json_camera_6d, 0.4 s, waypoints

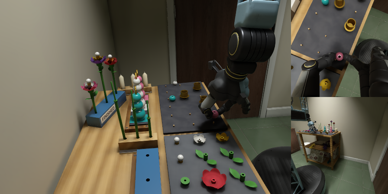R 239 50 740, -6 64 77, 93 -24 27, 20, tips 0 -23 175, 30 105 172, 0 21 177, -30 105 171. Base. Camera 1252, -10 -88 -46
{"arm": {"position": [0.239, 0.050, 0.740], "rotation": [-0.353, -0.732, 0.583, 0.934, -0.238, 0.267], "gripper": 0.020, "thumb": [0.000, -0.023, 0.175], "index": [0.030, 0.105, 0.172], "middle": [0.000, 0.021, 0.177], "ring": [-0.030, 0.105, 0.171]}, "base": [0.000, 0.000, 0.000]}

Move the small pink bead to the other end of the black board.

{"arm": {"position": [0.178, -0.001, 0.756], "rotation": [-0.353, -0.731, 0.584, 0.934, -0.238, 0.266], "gripper": 0.005, "thumb": [0.000, -0.010, 0.171], "index": [0.030, 0.108, 0.170], "middle": [0.000, 0.001, 0.170], "ring": [-0.030, 0.100, 0.174]}, "base": [0.000, 0.000, 0.000]}
